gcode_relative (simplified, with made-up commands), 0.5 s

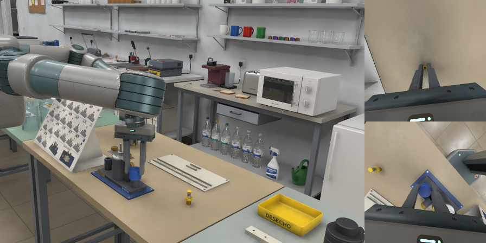R 385 -373 85, 0 0 -100, -60 80 0, 41. L 642 10 17, 0 0 -100, 100 0 0, 15. Base. Camera -245 -1275 590, 66 70 -28, 74 -67 5

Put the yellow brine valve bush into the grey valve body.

T1 G91 G1 X4.0 Y-2.2 Z-0.3 A0.0 B0.0 C45.0 S55.8
T2 G91 G1 X0.0 Y0.0 Z0.0 A0.0 B0.0 C0.0 S9.1
